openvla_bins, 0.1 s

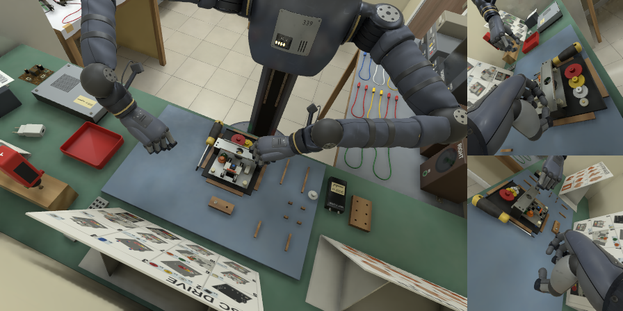R -212 -29 706, -10 54 84, 91 39 -14, 17, tips 17 25 107, 17 70 108, 6 43 74, -10 40 66, -21 39 60. L 83 12 762, -21 52 83, 97 22 11, 0, tips 18 -35 106, 19 -54 108, 7 -45 66, -10 -42 58, -21 -41 53. Camera 708, 10 -53 -84

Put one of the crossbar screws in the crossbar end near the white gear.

128 128 128 128 128 128 45 128 128 128 128 128 128 128 128 128 128 128 128 128 128 128 128 128 129 128 128 128 0 128 128 128 128 128 128 128 128 128 128 128 128 128 128 128
